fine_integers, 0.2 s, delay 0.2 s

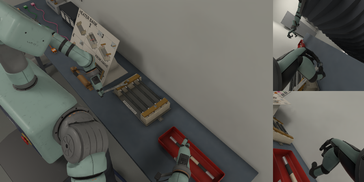R 319 -395 144, 62 25 -74, 69 27 67, 28, tips 13 11 90, 13 67 92, 5 36 63. L 321 132 57, 8 -7 -99, 27 96 -5, 7, tips 14 -25 91, 16 -51 92, 6 -38 53. Base. Camera -108 -540 1011, 46 44 -77, 68 -74 -1
31903,-39465,14370,14702,21518,8304,2815,1288,1105,9044,1295,6726,9157,539,3632,6259,32075,13186,5681,4109,30186,-909,728,1386,-2468,9095,1553,-5104,9249,563,-3807,5309,0,0,0

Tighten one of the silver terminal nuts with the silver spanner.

31903,-39461,14372,14701,21515,8311,2791,1297,1060,9111,1281,6735,9159,540,3633,6269,32408,13204,5608,4110,30174,-914,0,1562,-4244,8062,1880,-3222,7987,565,-3805,5318,4,12,2
